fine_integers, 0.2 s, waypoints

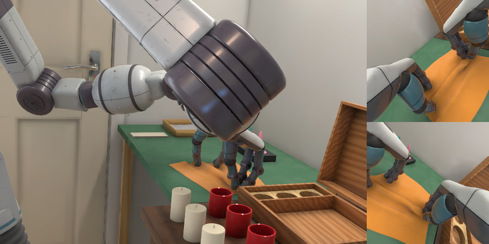R 458 -384 825, 0 -1 -100, 93 -36 1, 0, tips 21 45 154, 31 63 155, 5 60 154. L 543 -230 820, 0 0 -100, -75 66 0, 35, tips 21 -15 154, 30 -70 155, 5 -72 155. Base. Camera -432 -942 1198, 74 64 -22, 66 -74 8
45789,-38385,82453,25810,17771,-39,0,2146,4540,15419,3079,6333,15504,545,6008,15416,54265,-23004,82038,-12996,28558,15,3527,2070,-1542,15371,2977,-6991,15464,549,-7227,15460,0,0,0

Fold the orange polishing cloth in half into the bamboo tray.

45836,-38419,82402,25810,17773,-43,0,2215,6137,14916,2949,5323,15136,584,5731,15308,54506,-23208,81638,-13004,28550,28,1702,2132,-1929,15352,2977,-6491,15464,549,-6727,15460,15,-14,0
